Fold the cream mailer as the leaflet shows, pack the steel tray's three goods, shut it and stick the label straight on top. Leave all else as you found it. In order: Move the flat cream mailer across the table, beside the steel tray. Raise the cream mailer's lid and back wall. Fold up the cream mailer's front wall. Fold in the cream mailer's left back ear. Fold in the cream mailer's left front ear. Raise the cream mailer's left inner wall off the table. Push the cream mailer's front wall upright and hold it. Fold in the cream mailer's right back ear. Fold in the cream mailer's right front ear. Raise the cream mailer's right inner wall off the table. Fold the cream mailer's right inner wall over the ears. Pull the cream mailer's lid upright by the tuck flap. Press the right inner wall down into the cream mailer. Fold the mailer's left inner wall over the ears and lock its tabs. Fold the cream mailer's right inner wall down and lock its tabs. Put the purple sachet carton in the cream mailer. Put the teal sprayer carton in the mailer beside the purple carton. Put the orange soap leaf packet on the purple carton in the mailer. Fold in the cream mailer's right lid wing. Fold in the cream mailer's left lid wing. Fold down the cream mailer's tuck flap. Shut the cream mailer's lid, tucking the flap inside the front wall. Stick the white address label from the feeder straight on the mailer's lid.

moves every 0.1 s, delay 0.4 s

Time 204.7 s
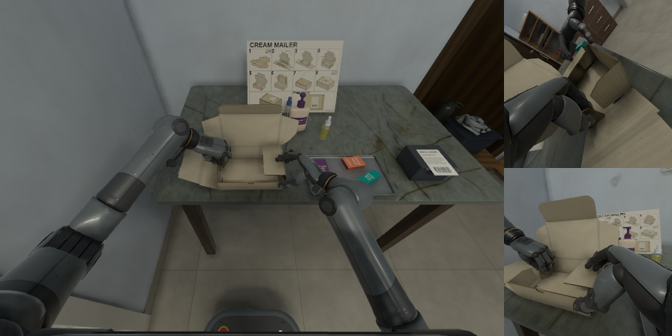C550 R524626353429566523501468595070t517506624i527588625m506597625r483595621e579622234 L473636373513596527401513501000t517463622i524451623m506449624r487446620e414601281 E500550

R499505505500500501500t501516498i500493500
R499505505500500501500t500510499i500494500m500496500r500496501
R499505505500499500500t500505500m500495500r501493500
R499505505501499500500t500502500i500500499m500496500
R498505505t500501500i500502500
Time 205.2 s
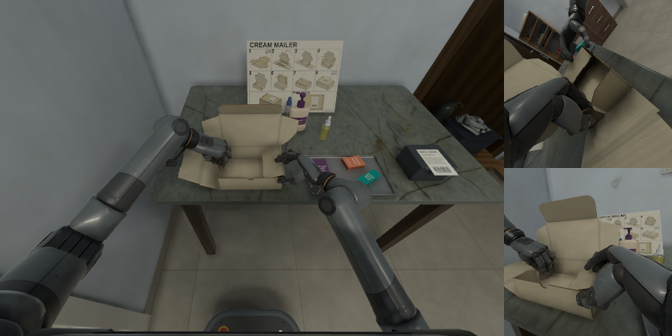C550 R524627355428565524501466594051t517521623i527583625m506594625r484590620e580622235 L473636373513596527401513501000t517463622i524451623m506449624r487446620e414601281 E500550

R498506503500499500500t500499500i500503500m500498500 Lt504471486m500511493r500503499
R498507503501499501500
Rt499499500i500502500m500499500
Rr500498501
Rt499499500
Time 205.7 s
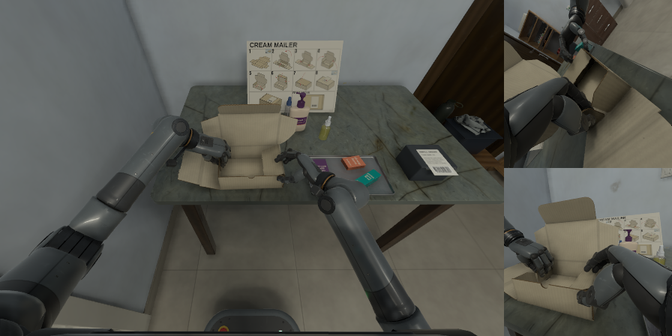C550 R524627356427564526501463593049t518521623i527581625m506592625r484585620e580621236 L473636373513596527401513500000t517463622i524451623m506449624r487446620e413601281 E500550

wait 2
R498507501i500501500
R498509501
R498510501
R498511500
R499511500
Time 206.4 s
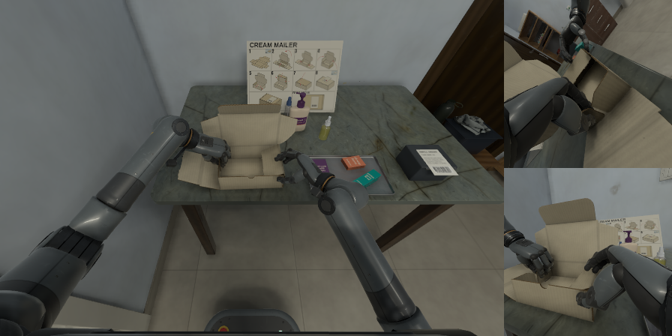C550 R524627357427562527501461592053t517518623i527583625m506591625r484584621e581621235 L473636373513596527401513500000t517463622i524451623m506449624r487447620e413601281 E500550

R499512501t500491500i500501500m500499500r500501500
Rt500500501r500497500
Rt500501500
hold
Ri500499500
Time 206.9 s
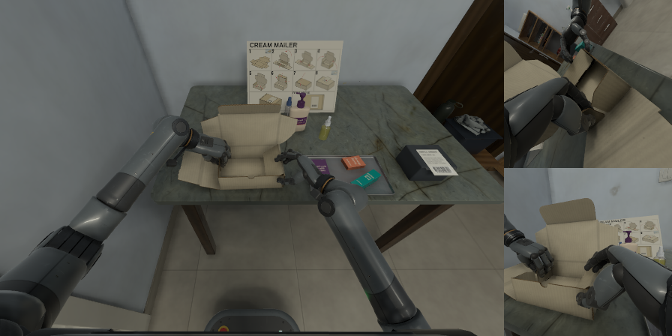C550 R524628356427562528501460591054t517518623i527584625m506593624r484585621e581621235 L473636373513596527401513500000t517463622i524451623m506449624r487447620e414601281 E500550

Rt500503500 Li498523486m500510494r500503499
R499512502495497500500
R500513503494496501500
R499515503493496502500
R499516503493497502500
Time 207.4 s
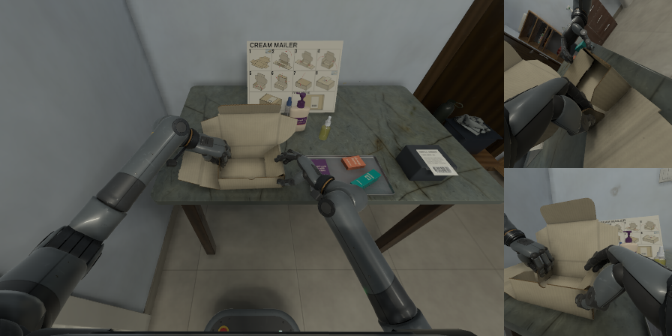C550 R524628356427562528501459591057t517515624i527584625m506594624r484586620e581621235 L473636373513595527401513500000t517463622i524451623m506449624r487447620e414601281 E500550

R498517504493498502500
R498518504492498502500
hold
hold
Rt500504500i500499500 L500504502t503478491i499518490m500508496
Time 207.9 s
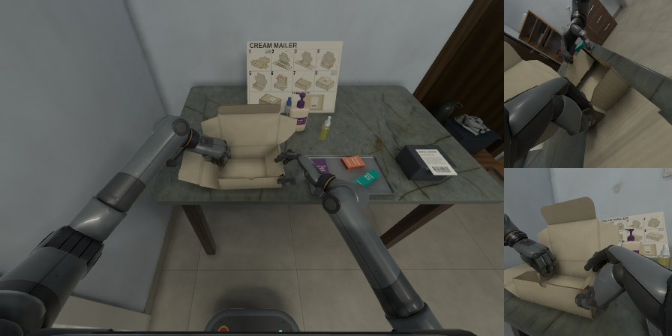C549 R524628357424560524498461592057t517516624i527584625m506594624r484586620e585620237 L473636373513595527401513500000t517463622i524451623m506449624r487448620e414601281 E500550

Rt500508499i500497500m500495501 Lt501492498i500506498m500503499r500501500
Rt500513498i500495499m500494500 L500503503t500501500i500499500m500499500r500499500
Rt500513498i500495500m500493501 L499500502t500501500i500499500r500498500
Rt500508499i500498500m500494501 L498490500t500501499i500498499m500498499r500498500
Rt500504499i500501500r500496501 L498478498t500502499i500498499m500498499r500497500
Rt500502500 L497472497t500505500i501492500m500493500r499493500
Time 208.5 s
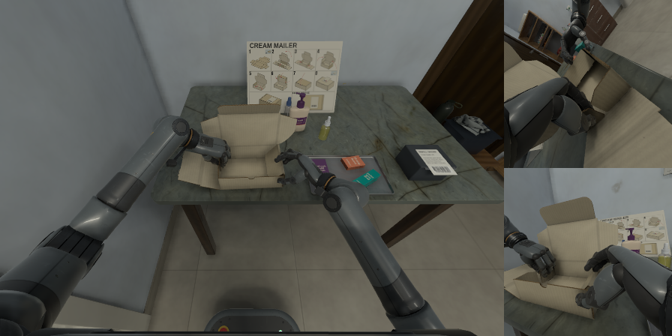C549 R524628357423560523498462592055t517518624i527582625m506595624r484586620e586620238 L473636373513595527401513500000t517464623i524450624m506449624r487447620e414601282 E500550

Rt500501500i500502500m500494500 L495472497499499499500t500507501i501490502m500490501r499492501
Rt500499500i500502500 L489476495498497496500t500504501i501491502m500491501r499493501
Rm500495500 L480482492496494492500t500500501
R498518502t500499500 L471486487493491487500
Ri500501500 L463488484491488483500i500499500r500499500
